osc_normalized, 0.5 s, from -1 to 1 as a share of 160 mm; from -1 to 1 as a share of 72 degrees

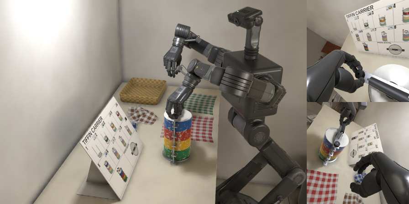R 315 -194 337, 0 1 -100, 71 71 1, 30, tips 15 24 124, 24 70 126, 7 70 126, -10 40 66, -22 39 60. L 400 108 265, 0 0 -100, -92 -38 0, 19, tips 15 -33 124, 24 -66 125, 6 -67 125, -10 -40 62, -21 -40 56. Base. Camera 793 1328 954, -21 -87 -44, -97 23 0

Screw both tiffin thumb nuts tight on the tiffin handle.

[-0.002, 0.002, 0.001, 0.000, 0.000, 0.000, 0.37, 0.000, 0.000, 0.000, 0.000, 0.000, 0.000, 0.000, 0.000, 0.000, 0.000, 0.000, 0.000, 0.000, 0.000, 0.000, -0.002, 0.007, 0.001, 0.000, 0.000, -0.430, 0.93, -0.009, -0.005, -0.005, 0.005, 0.007, 0.000, -0.001, 0.007, 0.000, 0.001, -0.006, -0.024, -0.003, 0.000, -0.016, 0.000, 0.000, 0.000]
